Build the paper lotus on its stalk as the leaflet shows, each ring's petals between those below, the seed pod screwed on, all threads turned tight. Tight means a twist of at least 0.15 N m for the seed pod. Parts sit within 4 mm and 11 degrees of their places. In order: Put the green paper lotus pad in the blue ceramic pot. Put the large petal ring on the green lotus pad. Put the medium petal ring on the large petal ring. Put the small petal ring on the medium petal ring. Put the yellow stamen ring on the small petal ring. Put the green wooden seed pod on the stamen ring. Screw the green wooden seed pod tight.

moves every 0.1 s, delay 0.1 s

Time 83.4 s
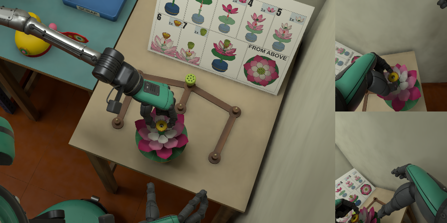C569 R503760304526546585596482480096t515488623i521606624m504606625r487607622l472604602e439798208 L495781352508594467400508500016t515474624i515431626m507455563r490457556l478458551e389725398

L500487499t500504500i500497500r500502506l500501504
L500495500m499500506r500501504l501502506
Lm499500506r500501506
Lm500500502r500501505l500500502
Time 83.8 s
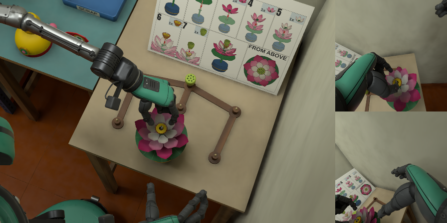C569 R503760304526546585596482480096t515488623i521606624m504606625r487607622l472604602e439798208 L495778352507594466400508500020t514477624i515428626m506456570r490459561l478460556e389724398

Lm500500502l500500502
Rr500499500 Lm500500502
Ri501500500m501500500r500480501l501492504 Lr500500501
Ri502500500m502500500r501448487l503463506
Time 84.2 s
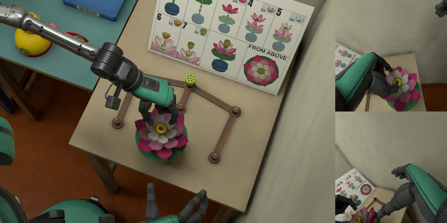C569 R503760304526546585596482480096t515488623i521606624m504606625r487601622l472603603e439798208 L495778352507594466400508500020t514478624i515428626m506457573r490460566l478460559e389724398

Ri502500500r502438457l507439486 Ll501501501
Rr502459447l506447460
Rr502486461l505474456
Rr501499488l501496474
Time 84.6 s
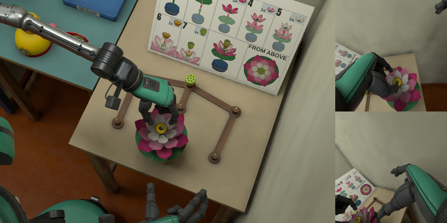C569 R503760304526546585596482480096t515488623i523606624m506606625r490540571l479538571e439798208 L495778352507594466400508500020t514478624i515428626m506457574r490460566l479461560e389724398

Rr500500498l500500492
Rr500500498
Rl500500498 Lt500504501i501495501m500500505
Lt500514502i502486502m499495523
Rr500500498l500500498 Lt501525500i505476500m498473543
